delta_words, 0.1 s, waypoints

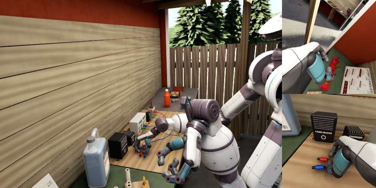R -52 792 1192, -21 89 -40, -88 0 47, 4, tips 24 41 134, 27 76 135, 8 54 93. L 36 402 505, -84 54 -3, -26 -34 90, 10, tips 24 -37 133, 26 -80 135, 9 -54 92. Base. Camera 1599, -2 28 96, 100 7 0

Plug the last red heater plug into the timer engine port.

R down 1 cw 2 open 1t501499500i500499500m500500501 L near 1 tipright 1 close 1t500500500i500500500m500500499 B500500500
